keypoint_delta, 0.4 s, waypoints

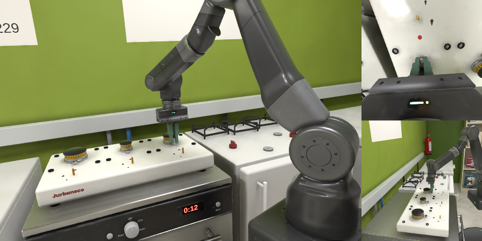R -44 269 859, 0 100 0, -93 0 -36, 9. Base. Camera 1215, -1 23 97, 100 7 0

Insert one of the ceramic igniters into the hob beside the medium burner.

R500501499515500506487500495 B501500500
